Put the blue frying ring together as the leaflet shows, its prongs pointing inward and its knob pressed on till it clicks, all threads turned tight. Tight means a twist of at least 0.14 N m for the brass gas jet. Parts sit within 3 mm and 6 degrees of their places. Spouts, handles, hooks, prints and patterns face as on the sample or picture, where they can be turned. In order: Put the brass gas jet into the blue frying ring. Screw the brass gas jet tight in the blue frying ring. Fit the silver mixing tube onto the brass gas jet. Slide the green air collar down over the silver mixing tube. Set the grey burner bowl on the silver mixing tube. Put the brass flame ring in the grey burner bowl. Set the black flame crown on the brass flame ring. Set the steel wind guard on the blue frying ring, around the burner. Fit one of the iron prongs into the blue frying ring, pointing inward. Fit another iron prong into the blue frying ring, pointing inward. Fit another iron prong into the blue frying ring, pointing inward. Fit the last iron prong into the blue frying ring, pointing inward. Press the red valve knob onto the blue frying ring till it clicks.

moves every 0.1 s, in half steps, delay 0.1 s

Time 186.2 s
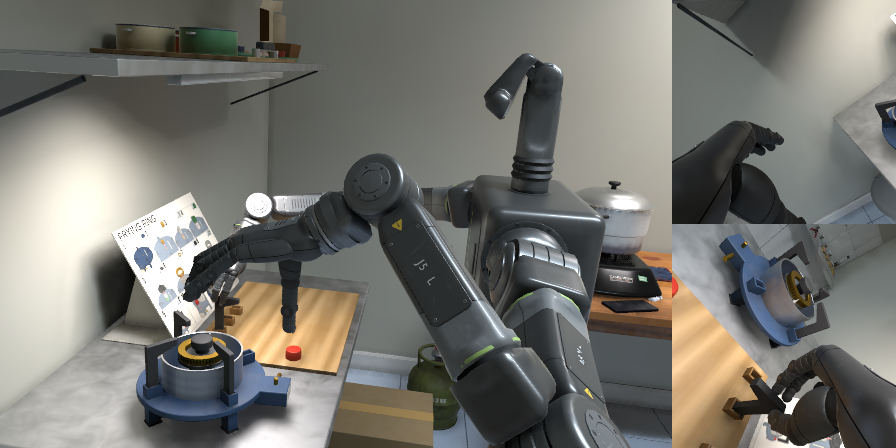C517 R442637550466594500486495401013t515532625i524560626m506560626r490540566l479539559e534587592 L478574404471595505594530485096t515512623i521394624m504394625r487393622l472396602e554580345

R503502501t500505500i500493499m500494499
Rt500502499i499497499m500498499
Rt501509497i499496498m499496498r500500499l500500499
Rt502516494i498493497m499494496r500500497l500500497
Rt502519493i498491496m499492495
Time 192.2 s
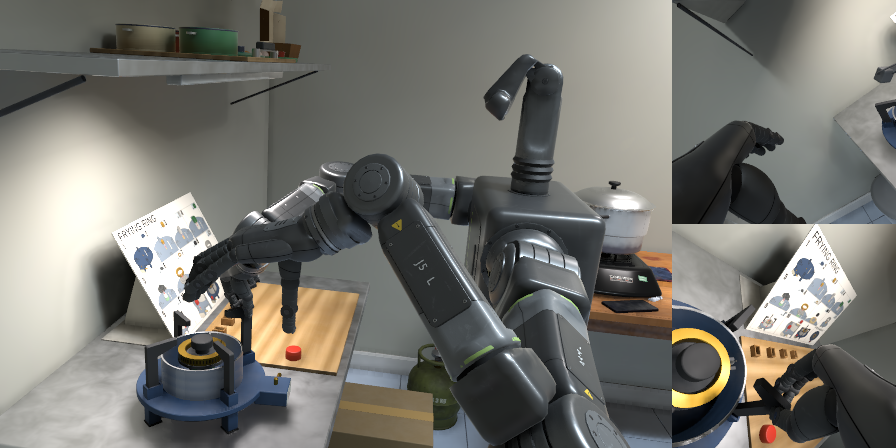C517 R464621501520595523435495576005t515535624i524555626m507556625r490543556l478542551e508566540 L478574404471595505594530485096t515512623i521394624m504394625r487393622l472396602e554580345

R503508501
R501508502
R501508502
R503508501
R503508501
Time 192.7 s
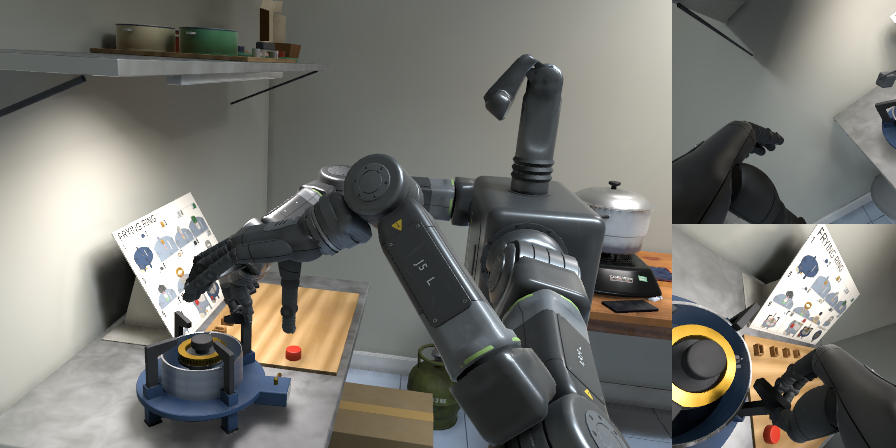C517 R463625501520595523435495576005t515535624i524555626m507556625r490543556l478542551e508568540 L478574404471595505594530485096t515512623i521394624m504394625r487393622l472396602e554580345

R503508501
R503508501
R503508501
R501506502
R501502502
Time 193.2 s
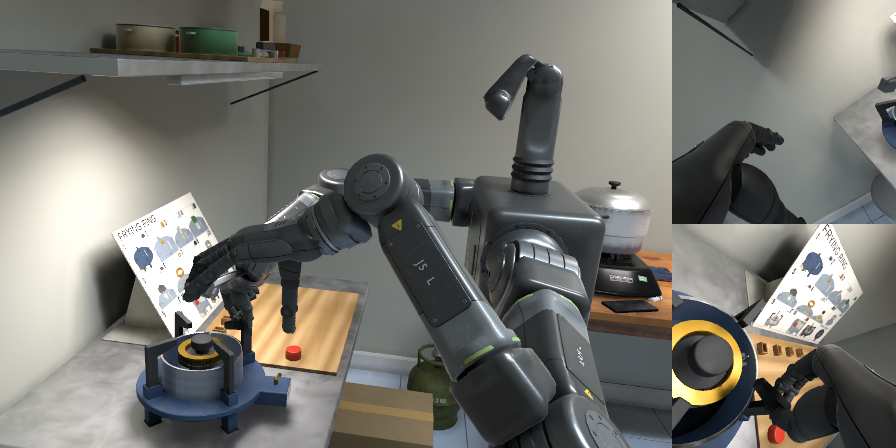C517 R464628501520595524435495576005t515535624i524555626m507556625r490543556l478542551e508570539 L478574404471595505594530485096t515512623i521394624m504394625r487393622l472396602e554580345

hold
R503500501
hold
Rt502513496i498493498m499495498
Rt501504499i499498499m500498499
Rt500499500i500501500m500501500
Rt500499500i500501500m500501500
Rt500498500i500502500m500502500
Rt500498500i500502500m500502500
Rt500495500i500507500m500507500r500499501l500499501
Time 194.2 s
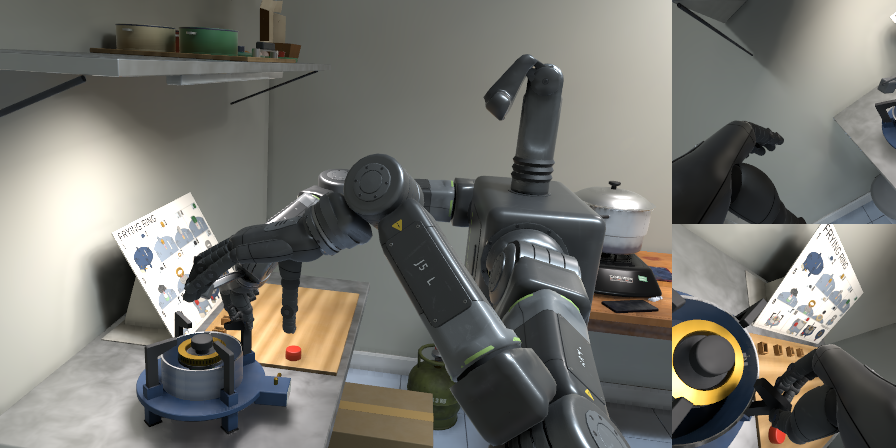C517 R463628501520595523435495576009t515533624i524557626m507558626r490543556l478542551e508570539 L479574404471595505594530485096t515512623i521394624m504394625r487393622l472396602e554580345

Rt500490500i500512500m500511500r500499502l500499504
Rt500486500i500516500m500515500r500498506l500499503
Rt500484500i500516499m500516500r500499504l501498503
Rt500490500l501498503
Rr500498503l501499503
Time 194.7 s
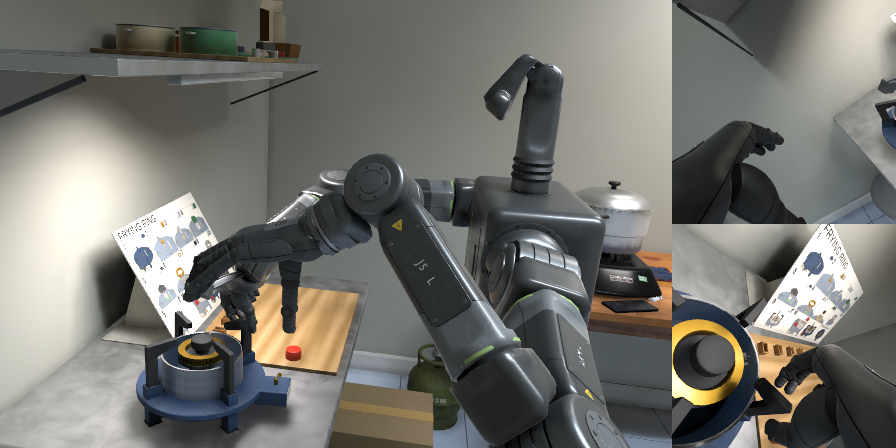C517 R463628501520595523435495576041t515518625i524575626m507575626r490541561l478540555e508570539 L479574404471595505594530485096t515512623i521394624m504394625r487393622l472396602e554580345

Rr500498503
Rm499500500r500499503l501500502
hold
R501484502l500500501
R504470505r500501501
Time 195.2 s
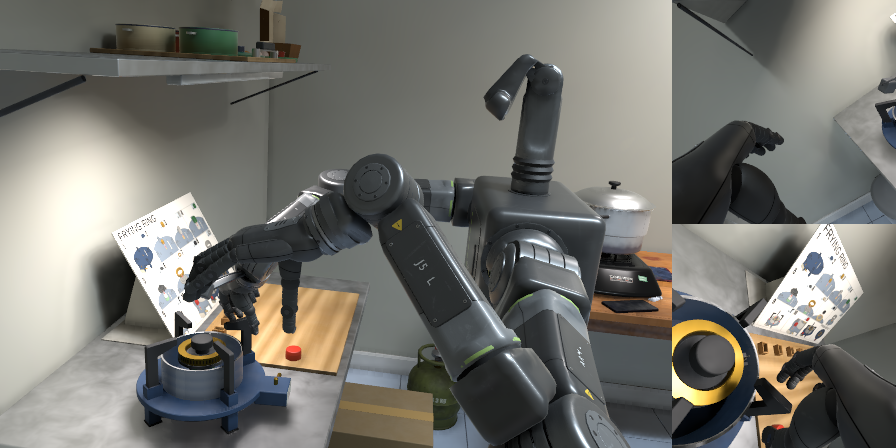C517 R463628501520595523435495576052t515513624i524580625m506580626r490539565l479538559e508570539 L479574404471595505594530485096t515512623i521394624m504394625r487393622l472396602e554580345

R514468514499498504500r500501501e503466520
R525482527496496508500r500501501e504458541
R538508546491494516500e512462570
R551538560487490522500e519486595
R558550567482488521500e527514605
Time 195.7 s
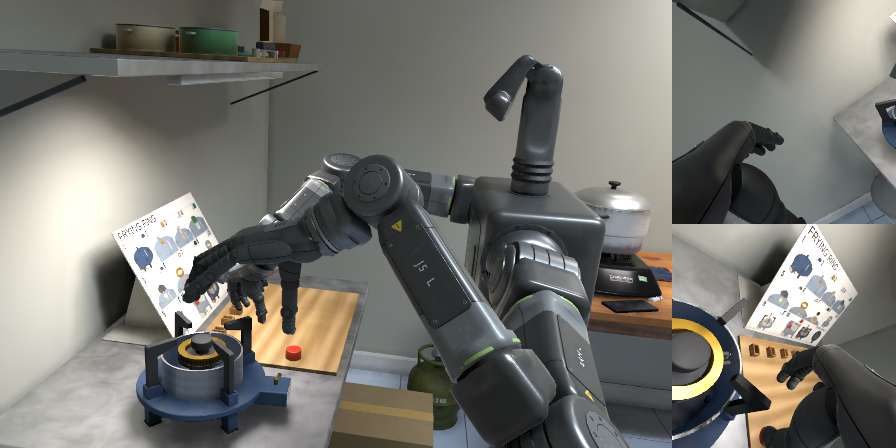C517 R468624506513597521434493574052t515513625i524580625m506580626r490540566l478539559e510562549 L478574404471595505594530485096t515512623i521394624m504394625r487393622l472396602e554580345

R558560567481486517500e534536607
R554560563481484511500
R551562560484484503500
R544560552487488498500
R534554541490492495500
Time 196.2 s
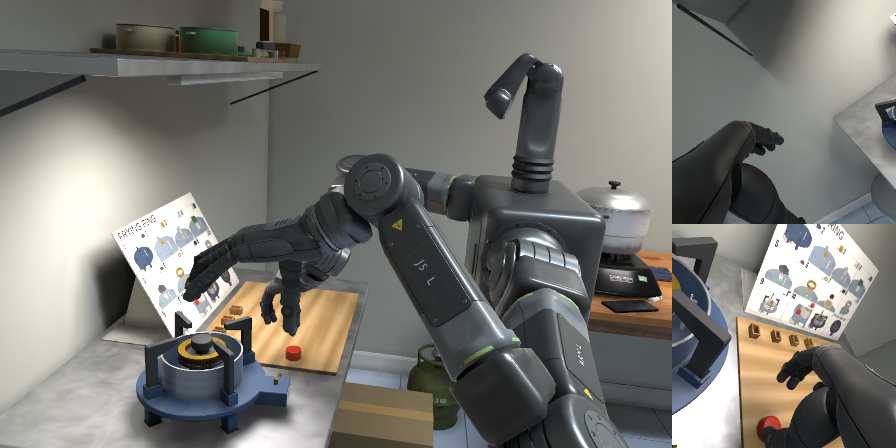C517 R481640523498600506425495566052t515513625i524580625m506580626r490540566l478539559e519569577 L479574404471595505594530485096t515512623i521394624m504394625r487393622l472396602e554580346

R523546528494494496500
R512534517e508510512
R505516507e501500504
R501504504
hold
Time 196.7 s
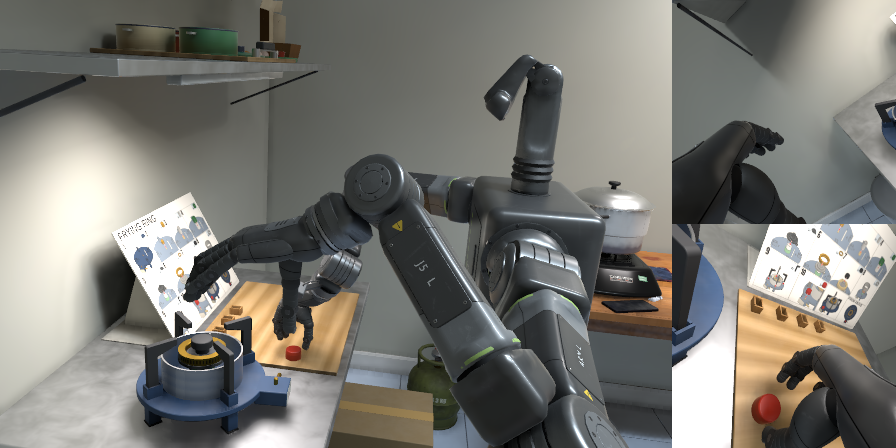C517 R487651529500600501422500563052t515513625i524580625m506580626r490540566l478539559e525574584 L479574404471595505594530485096t515512623i521394624m504394625r487393622l472396602e554580346

R501500502
Rt500503500i500497500m500497500
R501504502t500505500i500495500m500495500
R501512502t500505500m500495500
R501518502t500505500i500495500m500495500
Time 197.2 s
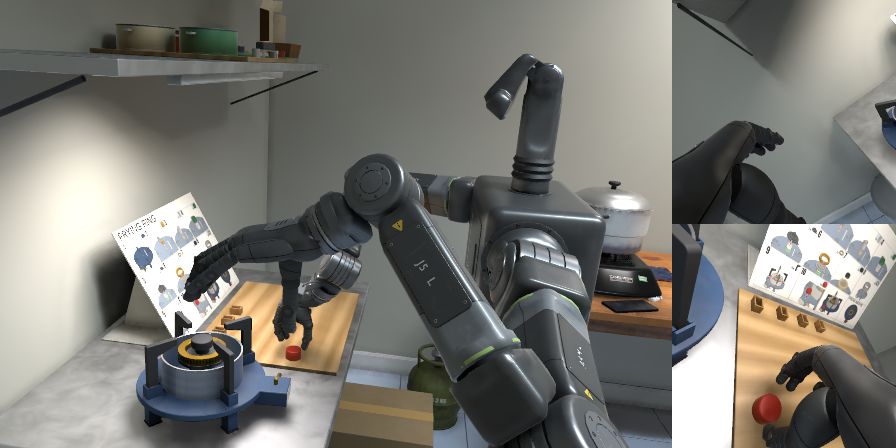C517 R487652529500600501422500563045t515516625i524576625m506576626r490540566l478539559e525574584 L479574404471595505594530485096t515512623i521394624m504394625r487393622l472396602e554580346

R500520500t500504500i500496500m500495500
R501518502497500499500t500504500i500496500m500494500
R501514502t500505500i500496500m500494500
R501508502t500505500i500496501m500494500
Rt500502500i500496501m500497500
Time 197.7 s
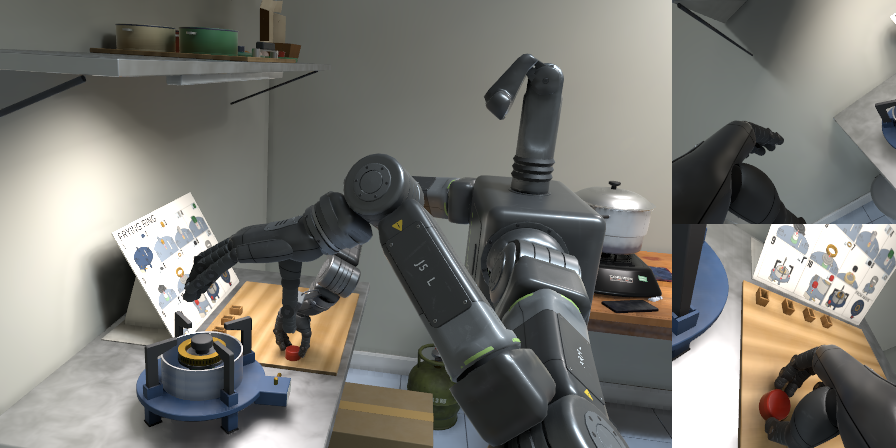C517 R487657529501600500422501563031t515523625i524570625m506568626r490540566l478539559e525577584 L479574404471595505594530485096t515512623i521394624m504394625r487393622l472396602e554580346

Rt500500499i500495500m500500499
Rt500506499i499497499m500496499
Rt501515497i499494498m500493498r500500498l501501498
Rt502519496i499494498m500492498r500500497
Ri499493498m500492497r500500497l501501497
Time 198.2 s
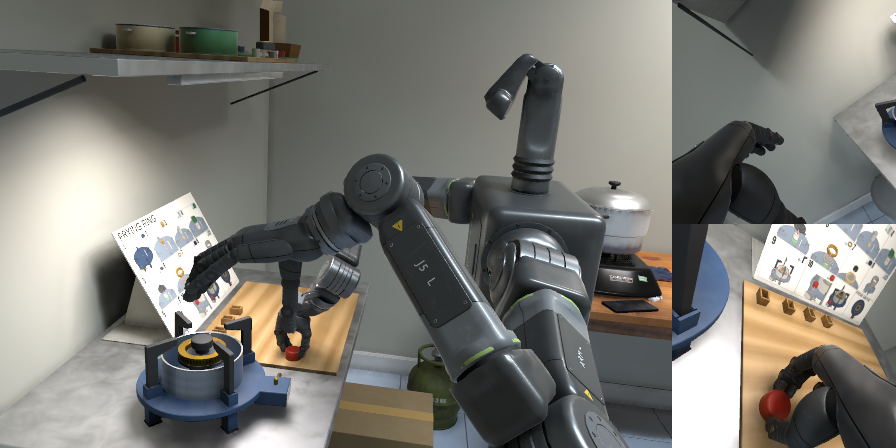C517 R487657529500600500422501563028t515523624i524567626m506566626r490540565l479539558e525578584 L479574404471595505594530485096t515512623i521394624m504394625r487393622l472396602e554580346

Rt501516496r500500497
R501498502r500500497l500500498
R501484502r500500497l500500498
R500464500r500500497l500500498
R499438496e499460503
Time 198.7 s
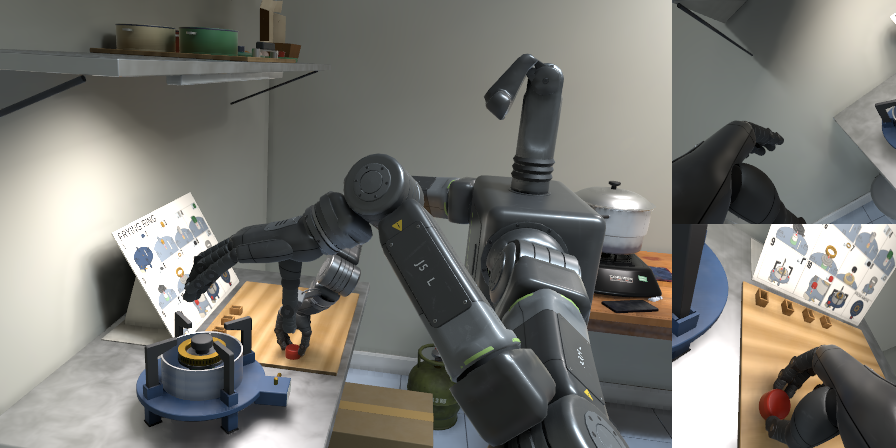C517 R487655529500600500422501563028t515524624i524567625m506566625r490540560l479540554e525577584 L479574404471595505594530485096t515512623i521394624m504394625r487393622l472396602e554580346

R500422487r500501497l500501498
R496416465t501517496i499492498
R495420444l500501498
R492430424t501518496m500491497r500501499l500501499e461464438
R490446412t501516496m500492497l500501499
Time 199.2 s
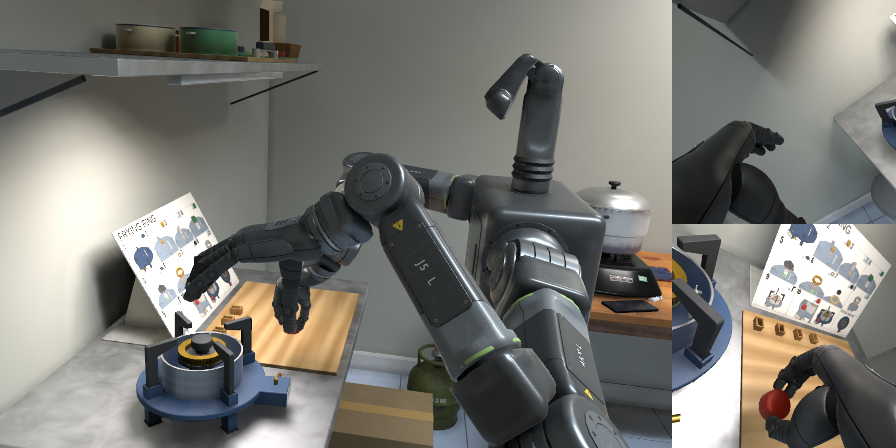C517 R486634520500600499422501563028t515524624i524567625m506566625r490541557l478541552e522567580 L479574404470595505594530485096t515512623i521394624m504394625r487393622l472396602e554580346

R490462406
R490476402r499501499
R490494402501500502500t501517496e466504398
R489512404t501516496r500501499e472512397
R491536427t501518495m500491497e482526419
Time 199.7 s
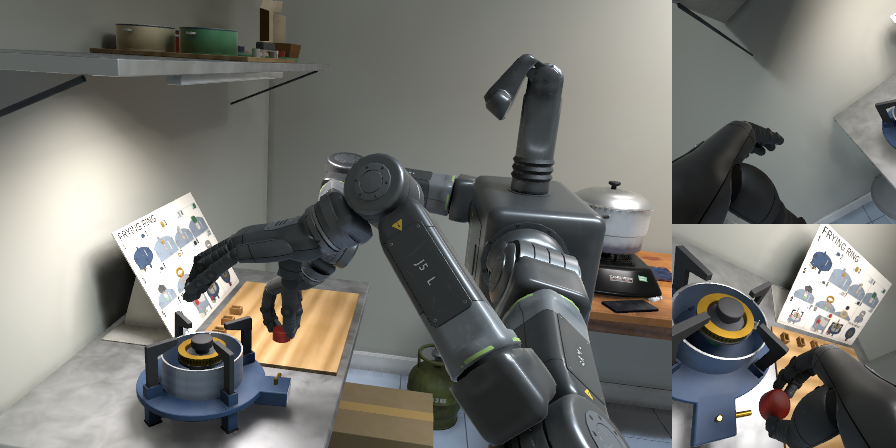C517 R482628493500600500422500563028t515524624i524567625m506566625r490542556l478542551e511564557 L479574404470595505594530485096t515512623i521394624m504394625r487393622l472396602e554580345

R495554451t502520494i498491497m500490496e490536442
R498552477t502522494i498489497m500489496
R500540494
R501520502t501519495i499491498m499491497
Rt501515496i499493498m499492497
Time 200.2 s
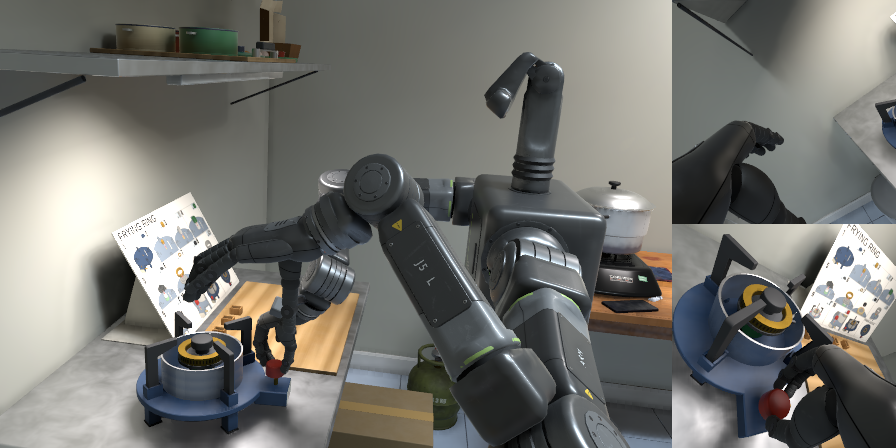C517 R481640483500600500422500563027t515524624i524567625m506566625r490543556l478542551e509571544 L479574404471595505594530485096t515512623i521394624m504394625r487393622l472396602e554580346

hold
hold
R501500502
R501500504499500498500
R503502503501500496500
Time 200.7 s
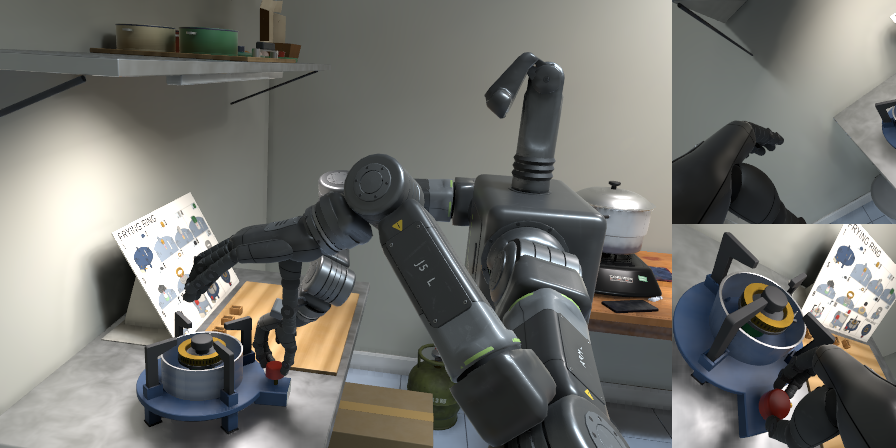C517 R481640483500600500422500563028t515524624i524567625m506566625r490543556l478542551e509572544 L479574404471595505594530485096t515512623i521394624m504394625r487393622l472396602e554580346

R503502503501500496500
R503504501
R501506502
R501508502
R503508501
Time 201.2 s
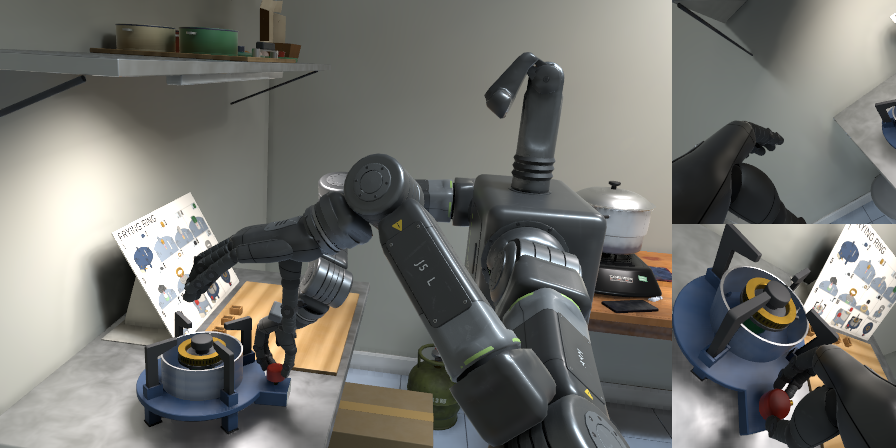C517 R481642484502600500422501563028t515524624i524567625m506566625r490543556l478542551e509573544 L479574404471595505594530485096t515512623i521394624m504394625r487393622l472396602e554580346

R503508501
R501508502
R501508502
R501508502
hold
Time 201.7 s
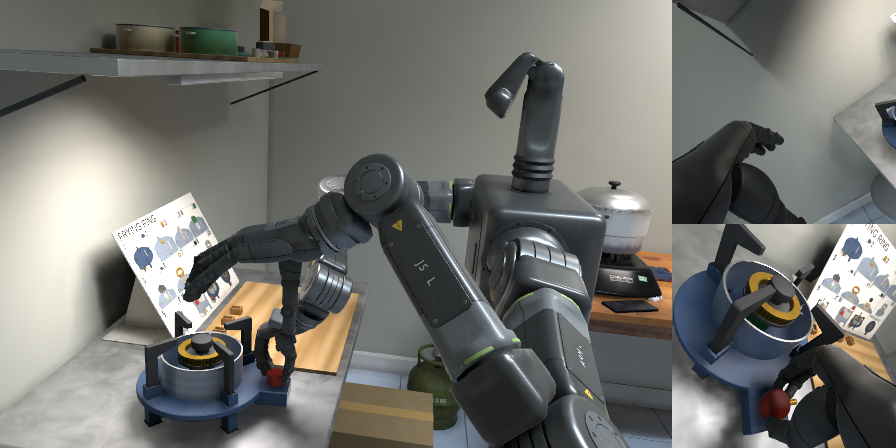C517 R481645483502600500422501563028t515524624i524567625m506566625r490543556l478542551e509575543 L479574404471595505594530485096t515512623i521394624m504394625r487393622l472396602e554580346

hold
R503500501
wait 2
Rt500518496i498491498
Rt501526492i498487496m500487495r500500501l501500501
Rt503538485i497481494m500481492
R501502504t505544480i497477492m500478490
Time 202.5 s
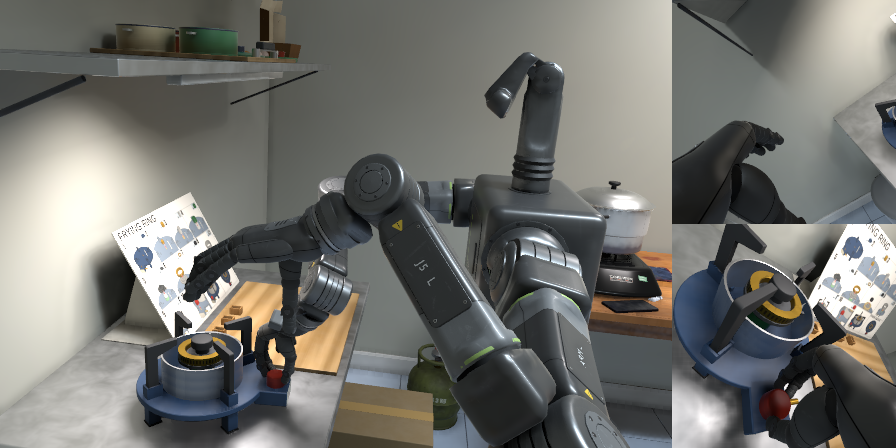C517 R482645483502600500422501563027t515524624i524567625m506566625r490543556l478542551e509575543 L479574404471595505594530485096t515512623i521394624m504394625r487393622l472396602e554580346

R501504504t506548475i497475490m499476488
R501506502t507550473i496474490m498475487r500500499l500500499
R501510502i495475490
R501512504
R501516502
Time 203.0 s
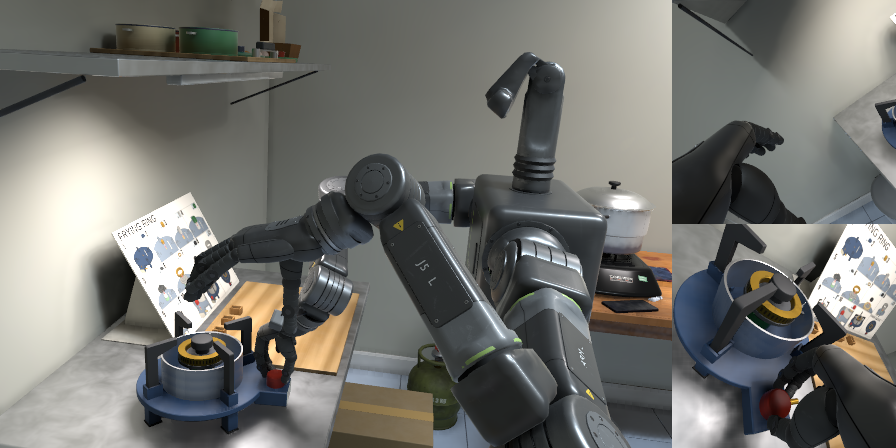C517 R482645483502600501422501563026t514526624i524567625m507566625r490543556l478542551e509575543 L479574404470595505594530485096t515512623i521394624m504394625r487393622l472396602e554580346

R501520502499500498500
R501524502
R501528502
R501532502
R501534502
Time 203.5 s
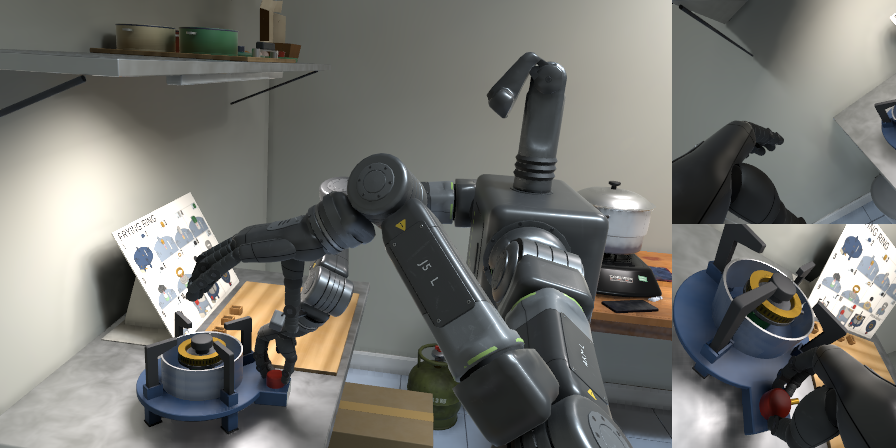C517 R482646483501600500422501563025t513526624i526566625m507566625r490543556l478542551e509576543 L479574404470595505594530485096t515512623i521394624m504394625r487393622l472396602e554580346

R501538502
R501540502e500514494
R496500501500500500500e500500500
Re501502502
hold
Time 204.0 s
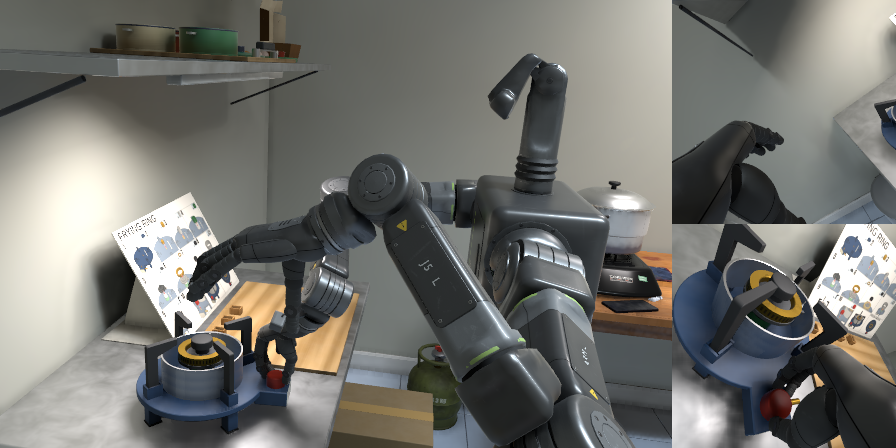C517 R482645483501600500423501563025t512526624i526566625m508566625r490543556l478542551e509576543 L479574404470595505594530485096t515512623i521394624m504394625r487393622l472396602e554580346

hold
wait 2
R496502501t510547475i495478491m497476488
R496498501t509542481i496481493m498479491
R496496501t508539484i496483494m497481492
R496494501t507536486i497485495m497482493
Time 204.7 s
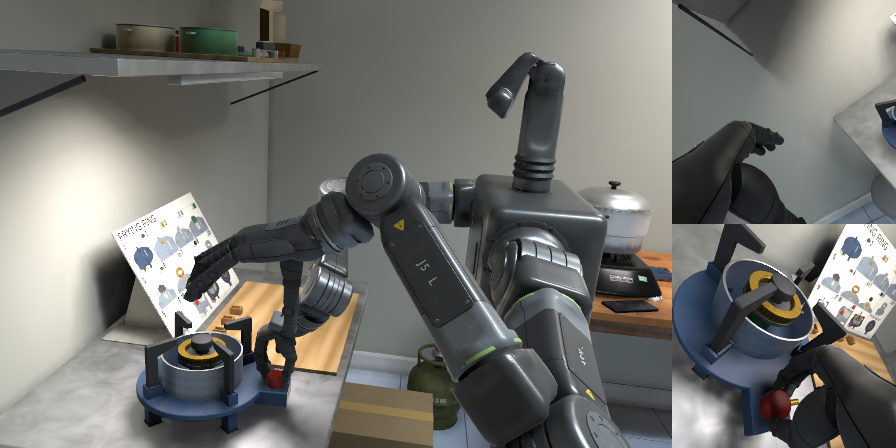C517 R481645484501600501423501563026t512525624i525565625m508566625r490543556l478542551e509576543 L479574404470595505594530485096t515512623i521394624m504394625r487393622l472396602e554580346

Rt507534487m498483493
Rt507533488i497486495m500484493
Rt507532489i497487496m500485494
Rt507531489
Rt505524493i498490497m500489496
Rt502508499i500497499m500496499
Rt500499500i500501500m500501500
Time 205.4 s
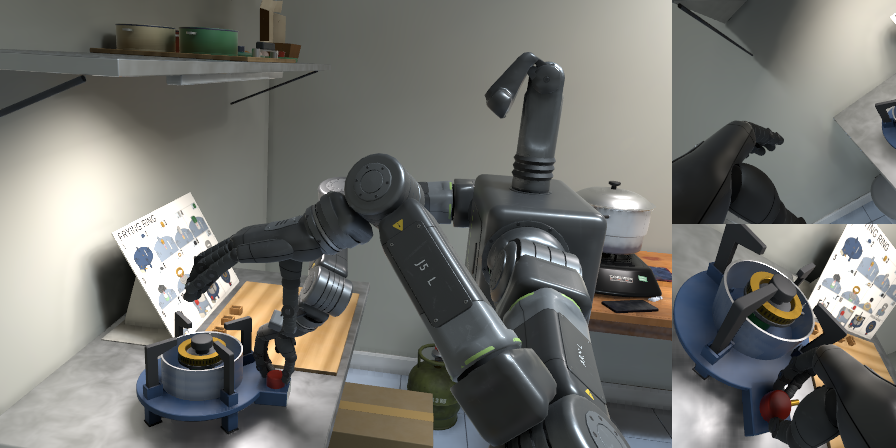C517 R481645483501600500422501563027t511524624i524566625m506566625r490543556l478542551e509576543 L479574404470595505594530485096t515512623i521394624m504394625r487393622l472396602e554580346

R499494503
Rt500500499i500502500m500502500
Rt500499500i500503500m500503500
Rt501496500i500506500m500506500r500499502l500499501
Rt503494500i500508500m500508500r500497503
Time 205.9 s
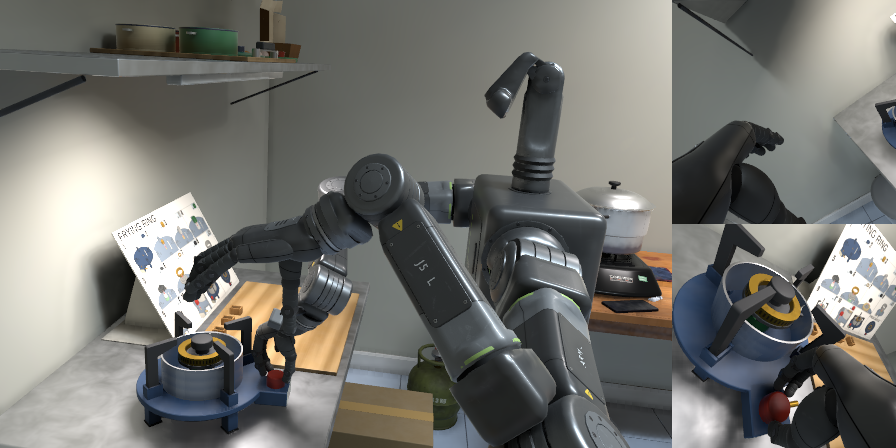C517 R481645483501600500423500563034t511520624i524569625m506569625r490543556l478542551e509575543 L479574404470595505594530485096t515512623i521394624m504394625r487393622l472396602e554580346

Rt503496500r500498506l501498505
Rt503499500l500499504
R503496501t502501500r500500503
R503482501i499500500r500500502l500499504
R501464502500498500500t500501500r500500502l501499504
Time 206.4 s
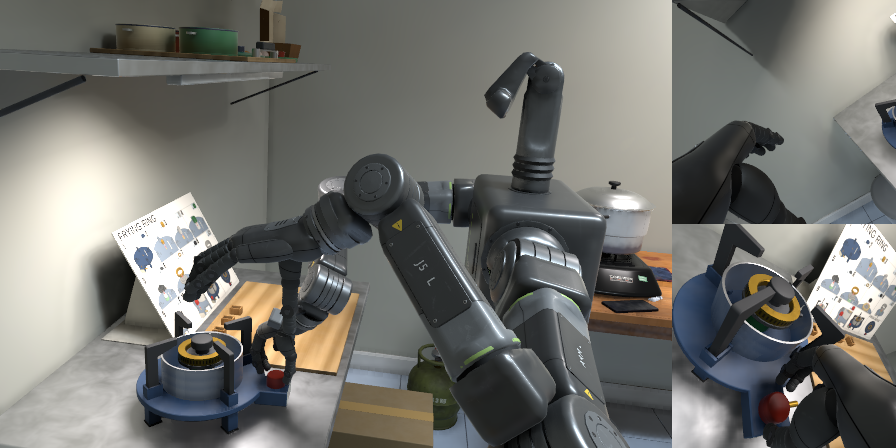C517 R481644483501600500423501563045t515516624i524576625m506576625r490540562l478540556e509575543 L479574404471595505594530485096t515512623i521394624m504394625r487393622l472396602e554580346

R497444503501492502500t500501500r500500502
R494432506503484503500r500500502
R486432509504474505500r500500502e503450520
R476440511506468506500e507446525
R467450514507466508500
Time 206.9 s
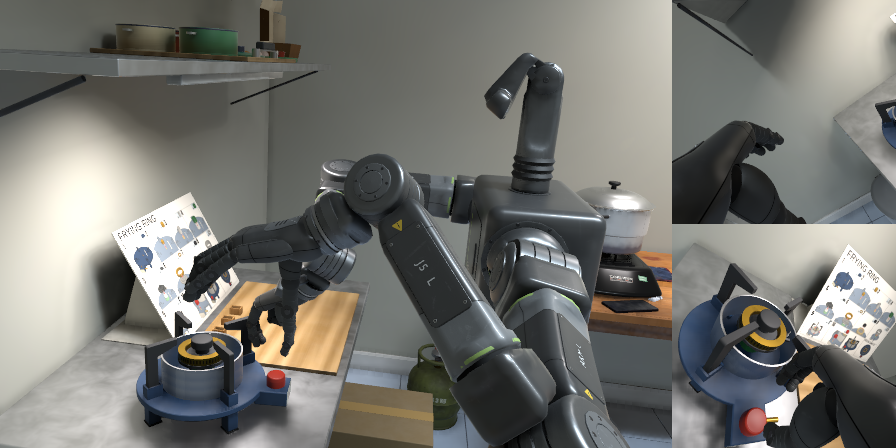C517 R478629485498600503414497551044t515517624i523576625m506576625r490540565l479539559e509566547 L479574404471595505594530485096t515512623i521394624m504394625r487393622l472396602e554580346

R463460515507464508500
R462468518509464507500
R462474518511466507500
R459478517511466507500
R459482517510466505500
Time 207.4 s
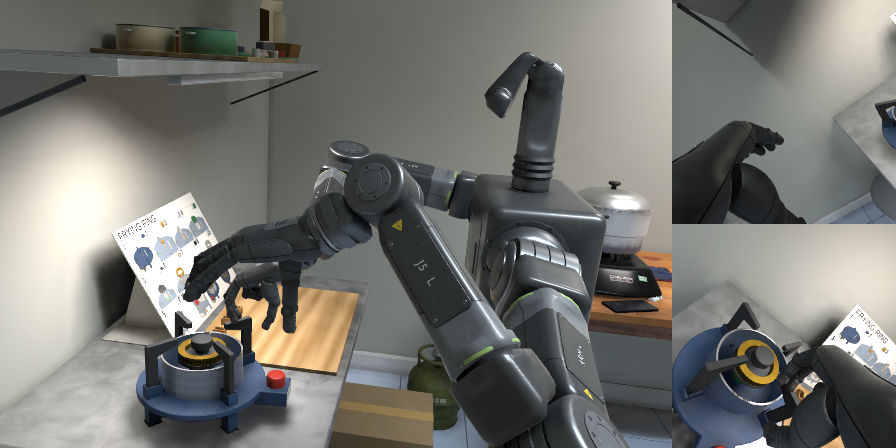C517 R467620489490599509403488520044t515517624i523576625m506576625r490540566l479539559e511557555 L479574404471595505594530485096t515512623i521394624m504394625r487393622l472396602e554580346

R459484517512466504500
R459486517512466504500e509484520
R460490519512466504500e509486520
R458490519511466502500
R458490519513468502500
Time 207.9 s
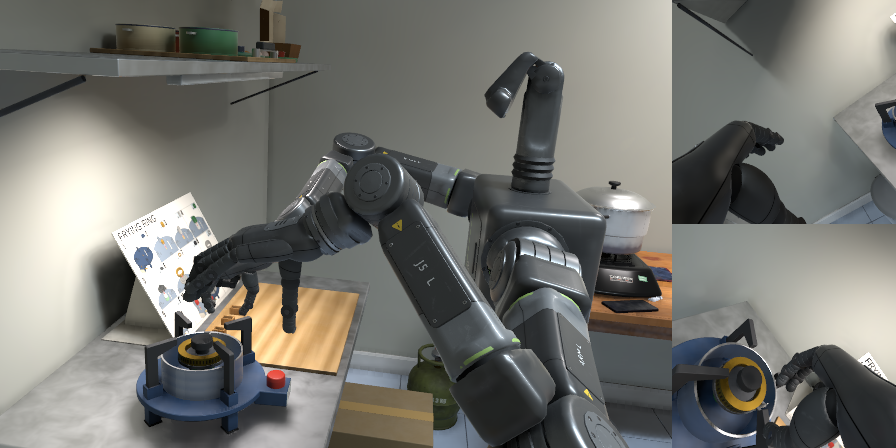C517 R456617493482597516402484486044t515517624i523576625m506576625r490540566l479539559e514554561 L479574404471595505594530485096t515512623i521394624m504394625r487393622l472396602e554580346

R457494517513466500500
R455496518512466498500
R452496521512466498500
R450498522513466500500e501500502
R450502522510466499500e499500498
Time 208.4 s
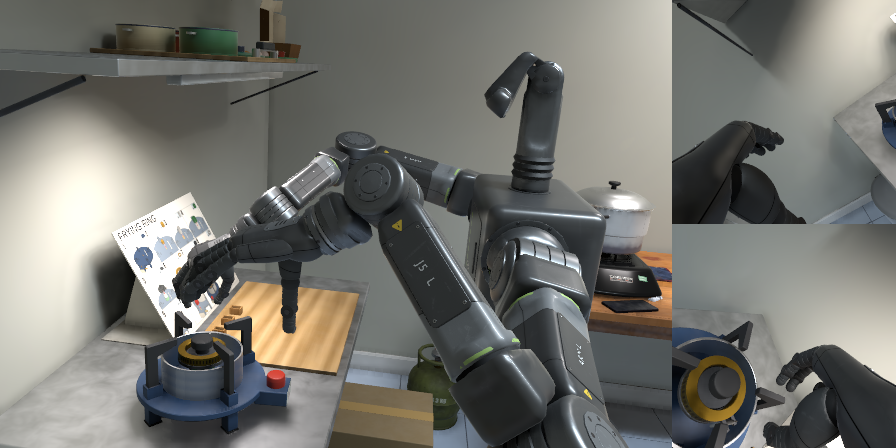C517 R443615498478595522411489455044t515517624i523576625m506576625r490540566l479539559e515554565 L478574404471595505594530485096t515512623i521394624m504394625r487393622l472396602e554580346

R450512520509468497500
R458522519508472497500
R471528515506480500500
R486526509503490501500
R497516503500496500500
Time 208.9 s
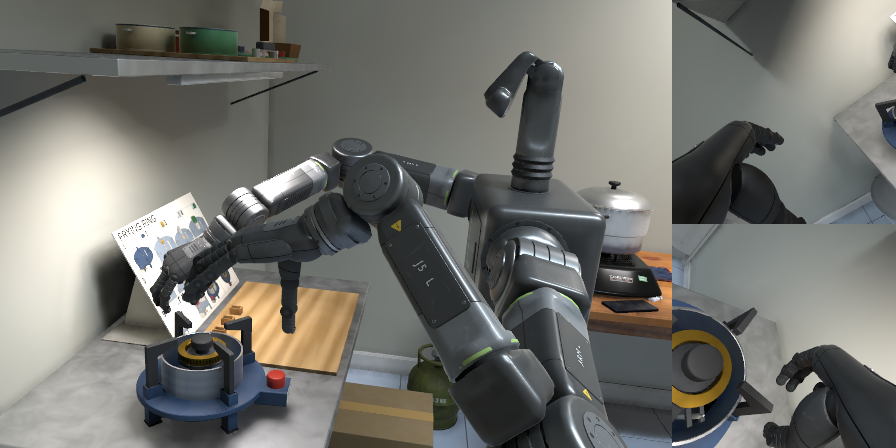C517 R431621502474594523424495435044t515517624i523576625m506576625r490540566l479539559e514557564 L478574404471595505594530485096t515512623i521394624m504394625r487393622l472396602e554580346

hold
hold
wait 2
R503500503t500505500i500496500m500495500
R503502503
R503506501i500496500m500495500
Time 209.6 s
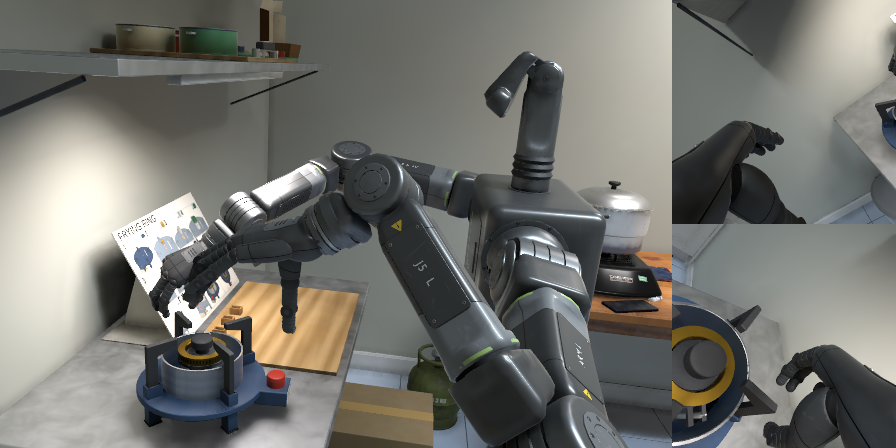C517 R431622502474594522425495434041t515518624i523575625m506575625r490540566l479539559e514559563 L478574404471595505594530485096t515512623i521394624m504394625r487393622l472396602e554580346

R503506501t500504500i500496500m500495500
R503508501i500496500m500495500
R503508501t500504500i500496500m500495500
R503508501t500504500i500496500m500495500
R503508501t500504500i500496500m500495500
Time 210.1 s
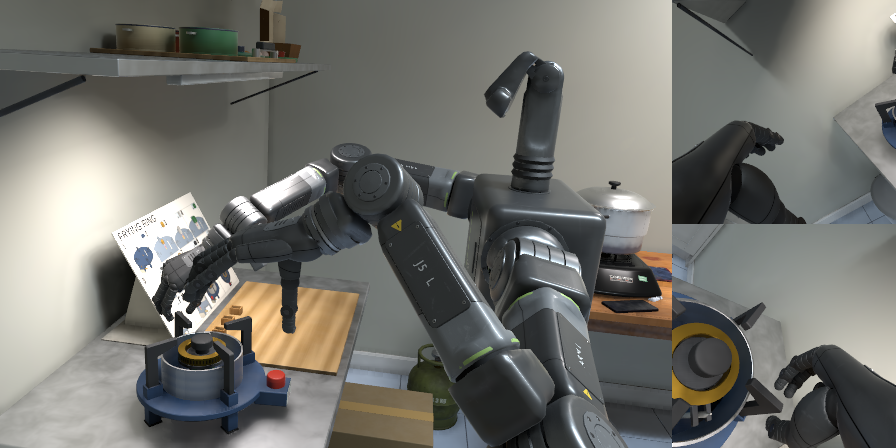C517 R431625502474594522425495434028t515525624i523568625m506567625r490540566l479539559e514560563 L478574404471595505594530485096t515512623i521394624m504394625r487393622l472396602e554580346

R504508501t500504500i500496500m500495500
R504508501t500504500i500496500m500495500
R503506501501500502500t500504500i500496500m500495500
R503504501t500504500i500496500m500495500
Rt500504500i500496500m500494500
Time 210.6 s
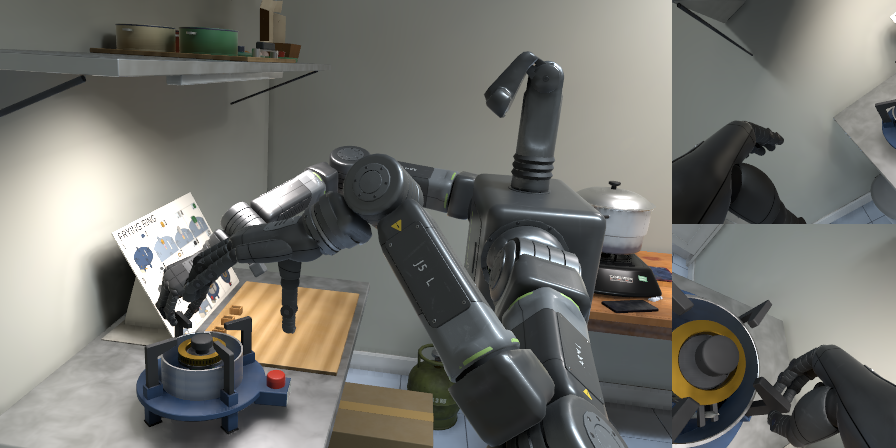C517 R431627502474594523425495434014t515531624i523562625m506559626r490540566l479539559e513562563 L478574404471595505594530485096t515512623i521394624m504394625r487393622l472396602e554580346

Rt500504500i500496500m500494499
Rt500499500i500496500m500499499
Ri500496500
R501498504i500495500
Rt500501500i500495500
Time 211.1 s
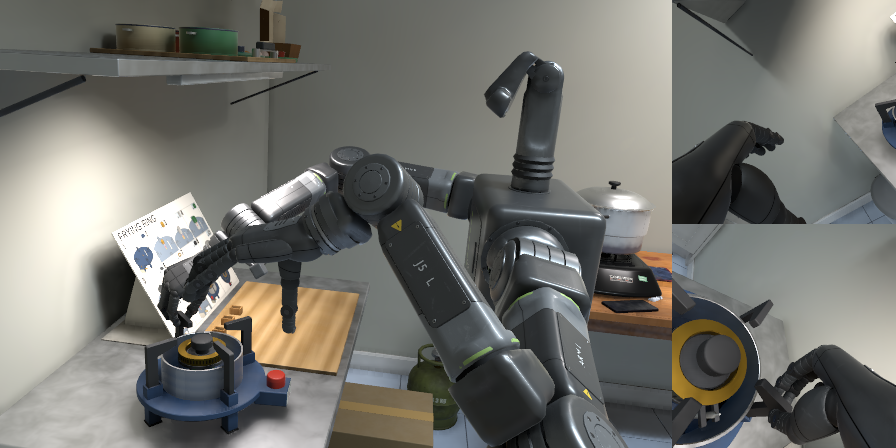C517 R431628502474594523425495434009t515532625i523556625m506555625r490540566l479539559e513562563 L478574404471595505594530485096t515512623i521394624m504394625r487393622l472396602e554580346

Rt500506499i500499499m500499499
R503498501t501513497i499497498m500496498r500500498l500500499
Rt502518494i498494497m500493497r500500497l501500497
Rt502517494i498492497m500492497
Rt502517494i498491496m499491496r500500497l501501497
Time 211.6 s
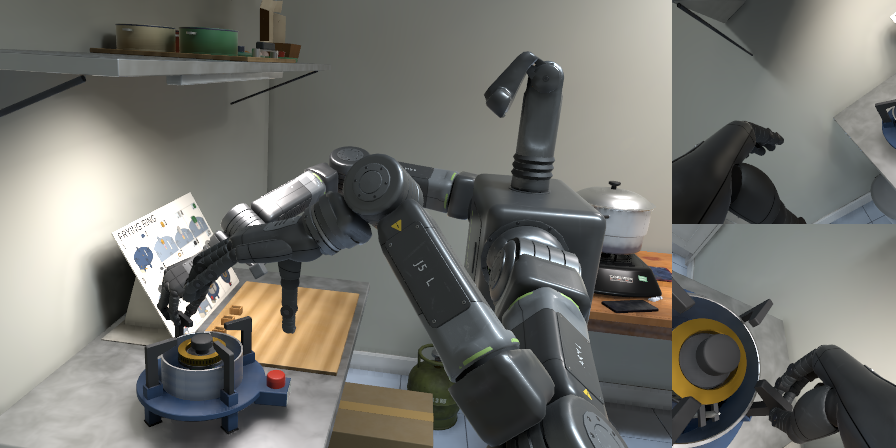C517 R431628502474594523425495434005t515534624i524555625m506555625r490540564l479539558e513562563 L478574404471595505594530485096t515512623i521394624m504394625r487393622l472396602e554580346

R503496503499498498500i498490496r500500497
R501496504497498499500r500500497l500500498
R499494504496500499500r500500497l500500498
R500494506495500498500
R500492506495498498500r499501498l500501498
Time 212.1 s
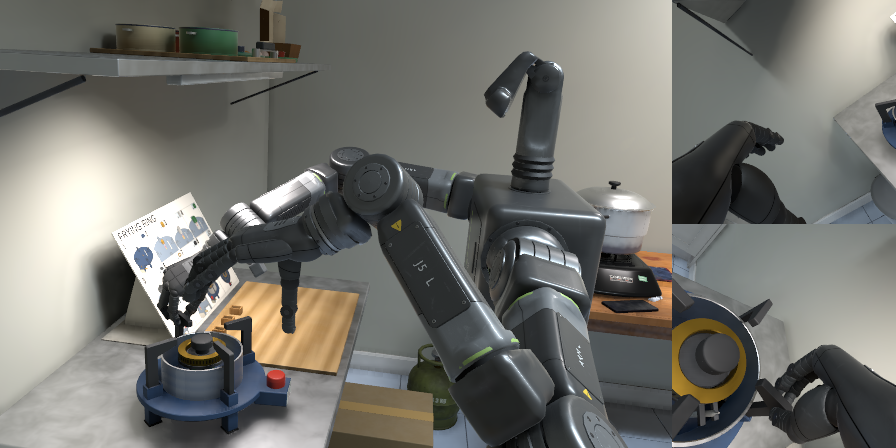C517 R431628502474594521425495434005t515534624i524554625m505554625r491540560l479540554e514562564 L478574404471595505594530485096t515512623i521394624m504394625r487393622l472396602e554580346

R499492504495498498500
R501494504
R501496504497500499500r500501498l500501499
R503500501
R504504501
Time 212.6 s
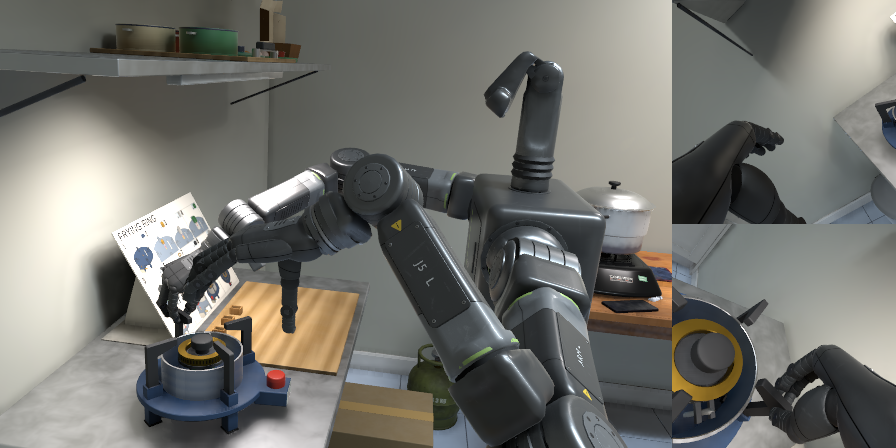C517 R431627503476596518426494433005t515534624i524554625m505554625r490541557l478541552e514563565 L478574404471595505594530485096t515512623i521394624m504394625r487393622l472396602e554580346

Rt501516494r500502499l500501499
hold
hold
Rt501509497i499496498m500496498
Rt500501500i500501500m500501500r500499500
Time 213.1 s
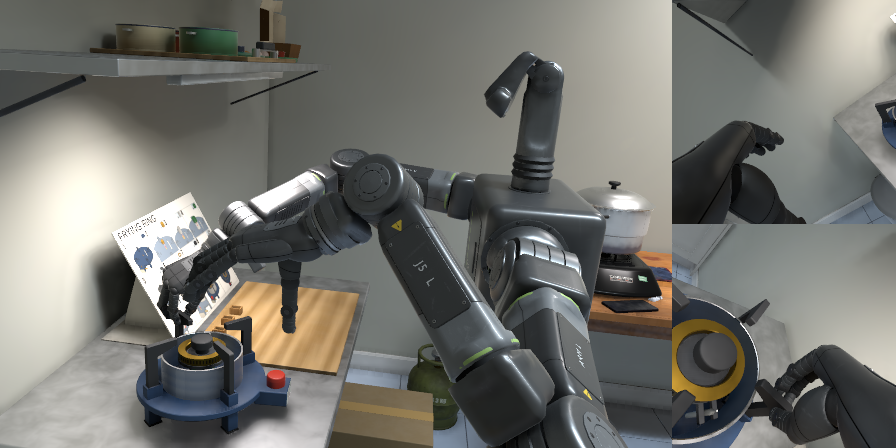C517 R431628503476596517426494433005t515534624i524554625m505554625r490543556l478542551e514563565 L478574404471595505594530485096t515512623i521394624m504394625r487393622l472396602e554580346

Rt500499500
Rt500499500i500501500m500502500
Rt500498500i500502500m500502500
Rt500498500i500503500m500503500
Rt500492500i500510500m500510500r500499502l501498503
